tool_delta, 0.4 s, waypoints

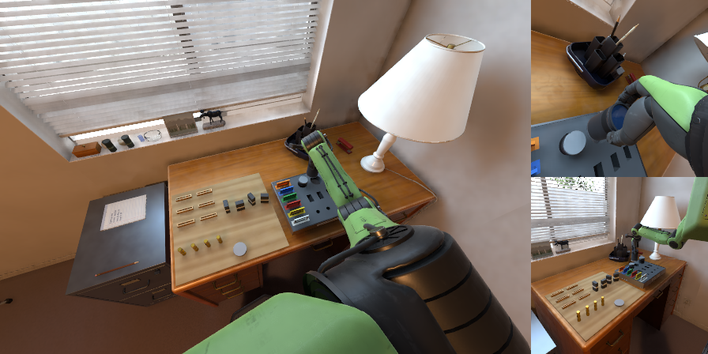R 225 638 584, 13 99 -6, 44 0 90, 49, tips 15 15 125, 24 79 126, 7 79 126, -10 43 56. Base. Head -28 52. Camera 812, 0 79 62, 100 0 0

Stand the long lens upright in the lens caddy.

R477512542501502509485t501519497i499491499m500490498r500499500 B500500500 E501500
